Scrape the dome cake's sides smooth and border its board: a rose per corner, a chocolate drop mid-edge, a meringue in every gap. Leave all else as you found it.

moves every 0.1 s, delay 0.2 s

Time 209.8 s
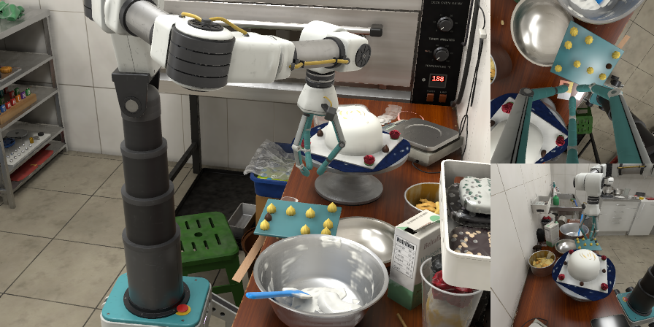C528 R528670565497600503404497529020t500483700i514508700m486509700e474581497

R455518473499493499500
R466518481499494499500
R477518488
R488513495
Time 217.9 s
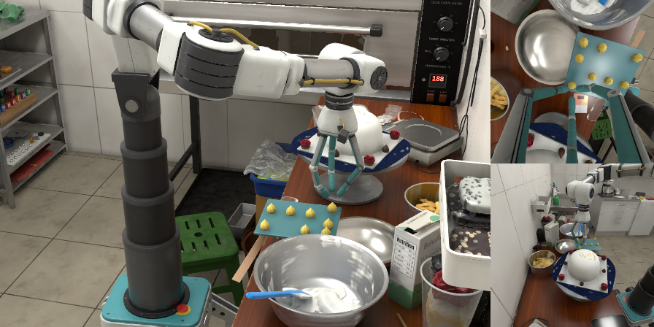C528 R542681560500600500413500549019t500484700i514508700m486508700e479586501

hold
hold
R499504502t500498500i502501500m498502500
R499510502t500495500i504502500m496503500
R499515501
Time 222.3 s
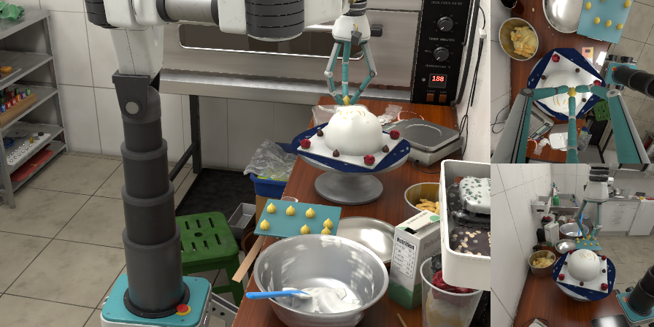C528 R554643607500600500414500551016t500485699i512507700m487507699e506570529

R516512567501501500500
R515525561
R511541548
R508554532500501499500
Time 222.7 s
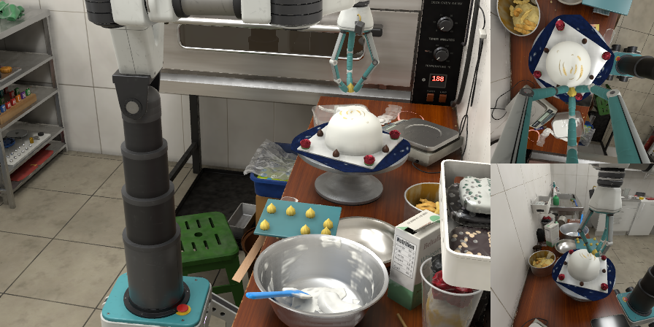C528 R559644630499600500415500553016t500485699i512507700m487507699e516571549

R504558517
R501555505
R499545499
R499533497
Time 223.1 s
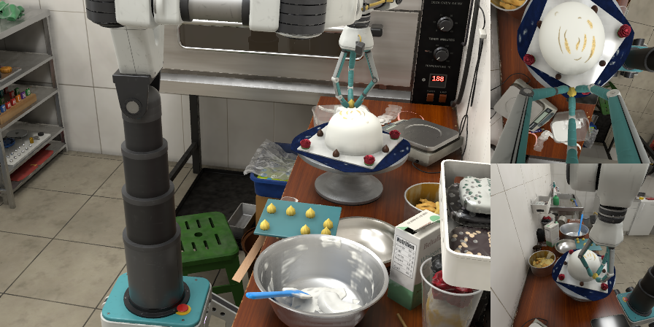C528 R562661640499600500416500554016t500485699i512507700m487507699e520579562

R499521498
hold
hold
Rt500503500i495497498m504498499
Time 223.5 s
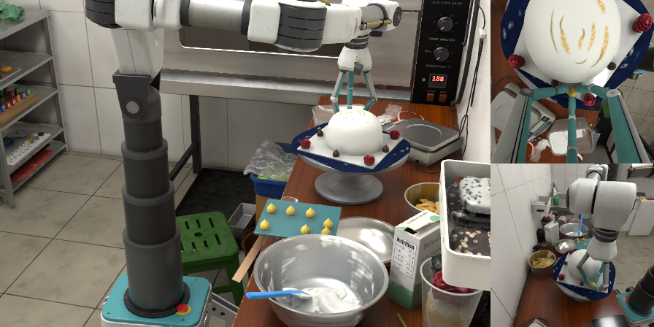C528 R562673639500600500416500554016t500485699i512507700m487507699e519586562

hold
hold
Rt500502499i496498498
Rt500501500i499499500m501499500
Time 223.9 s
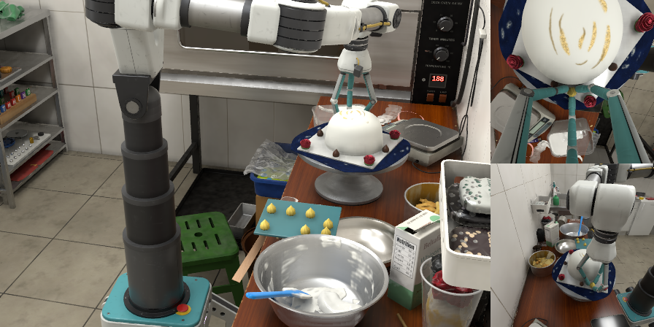C528 R562673639500600500416500554017t500485700i512507700m487507699e519587562

Rt500499500i501500500m499500500
Rt500499500i501501500m499501500
Rt500498500i502501500m498501500
Rt500497500i502501500m498501500
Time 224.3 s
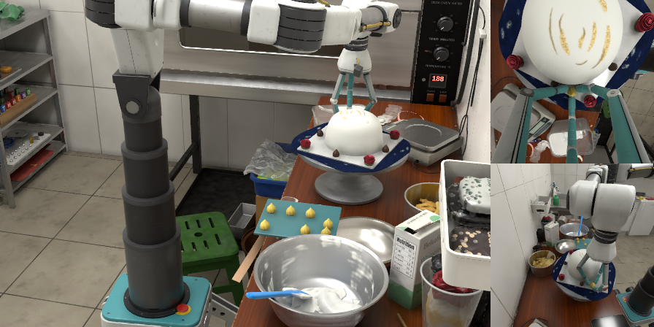C528 R562673639500600500416500554019t500484700i513508700m486508700e519587562

Rt500498500i503501500
Ri503501500m499501500
R499497502i502501500
R499486502
R499472503
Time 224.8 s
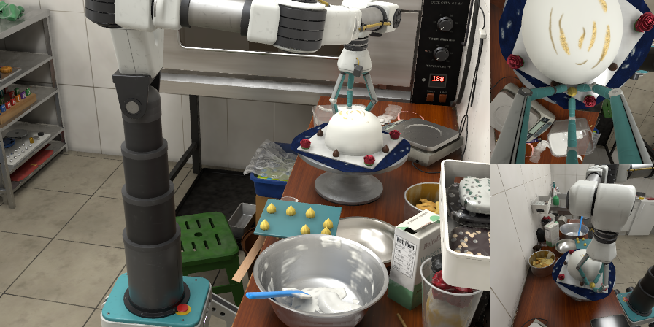C528 R562673639500600500416500554024t500481700i516509700m484509700e519587562

R498454501
R495442496
R491437487
R487440475
